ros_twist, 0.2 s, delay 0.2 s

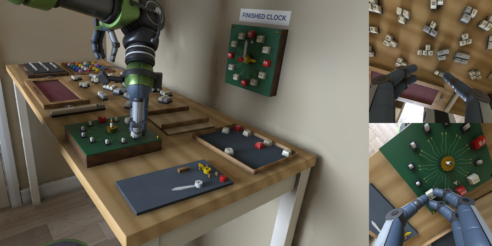R 261 -214 873, 2 10 -100, 48 87 10, 0, tips 0 -11 144, 12 13 146, -12 0 143. L 377 262 955, 0 -1 -100, 26 -97 1, 50, tips 0 34 145, 12 -34 146, -12 -33 147. Base. Camera -10 -746 1129, 56 74 -37, 81 -58 6

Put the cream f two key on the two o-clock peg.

right_twist: {linear: {x: -0.004, y: -0.002, z: -0.011}, angular: {x: 0.00, y: 0.00, z: 0.00}}
right_gripper: {position: 0.000}
right_thumb: {thumb_x: 0.000, thumb_y: 0.000, thumb_z: 0.000}
right_index: {index_x: 0.000, index_y: 0.000, index_z: 0.000}
right_middle: {middle_x: 0.000, middle_y: 0.000, middle_z: 0.000}
left_twist: {linear: {x: 0.000, y: 0.000, z: 0.000}, angular: {x: 0.00, y: 0.00, z: 0.00}}
left_gripper: {position: 0.050}
left_thumb: {thumb_x: 0.000, thumb_y: 0.000, thumb_z: 0.000}
left_index: {index_x: 0.000, index_y: 0.000, index_z: 0.000}
left_middle: {middle_x: 0.000, middle_y: 0.000, middle_z: 0.000}
cmd_vel: {linear: {x: 0.000, y: 0.000}, angular: {z: 0.00}}
